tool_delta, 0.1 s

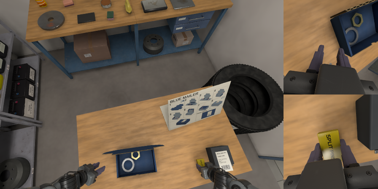R 378 933 -118, -2 98 17, 99 0 13, 44. L -239 858 -114, 39 89 22, 86 -28 -42, 34. Base. Camera 998, 0 93 36, 100 0 0

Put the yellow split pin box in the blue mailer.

R514444482500500500496 L500500500
